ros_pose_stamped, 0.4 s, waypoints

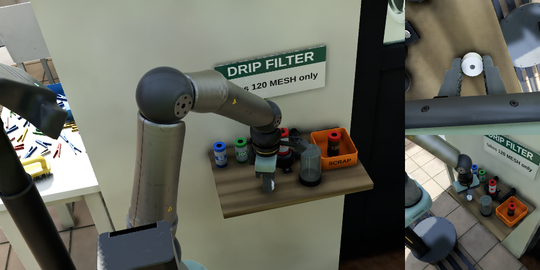R 257 -307 25, 0 0 -100, -94 35 0, 25. Camera -626 -105 952, 77 -5 -63, -16 -98 -13
pose: {position: {x: 0.2566, y: -0.3071, z: 0.0254}, orientation: {x: -0.571, y: 0.821, z: 0.001, w: 0.001}}
gripper: {position: 0.0255}

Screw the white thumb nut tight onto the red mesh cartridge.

pose: {position: {x: 0.2578, y: -0.3082, z: 0.1051}, orientation: {x: -0.576, y: 0.818, z: -0.001, w: 0.001}}
gripper: {position: 0.0156}
